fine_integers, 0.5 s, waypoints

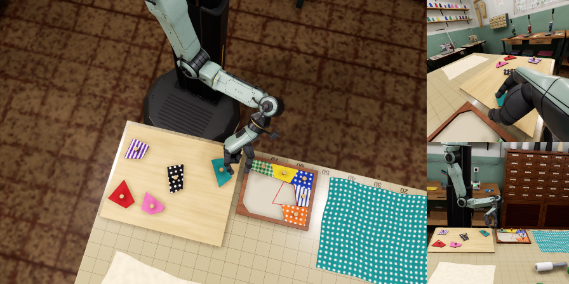R 375 429 79, 59 38 -71, 53 -85 -1, 18, tips 19 30 149, 20 82 150, 8 52 89, -13 48 80. Camera 655 457 1411, -24 -11 -96, -45 90 1
37452,42913,7895,-26145,-7502,-10757,1807,1940,2973,14904,2003,8158,14975,839,5221,8931,-1336,4815,7965

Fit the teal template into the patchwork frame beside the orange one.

38289,36561,6546,-26762,-6457,-11025,1762,1934,2969,14904,1978,8180,14972,834,5216,8871,-1336,4815,7976
